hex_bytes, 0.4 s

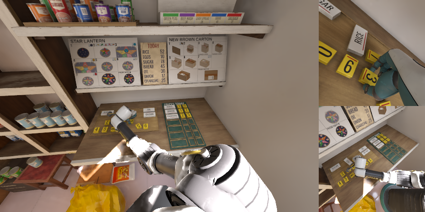R -231 636 569, 0 100 2, -6 -2 100, 17, tips 15 25 124, 15 69 125, 6 44 71, -10 40 63, -21 39 57. Base. Head -45 40. Camera 660, 0 65 76, 100 0 0

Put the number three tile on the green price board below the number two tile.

7FF805737800800800FA980480E7FD8017F17FD8018027C68027FF7C67F98007EA800800800800800
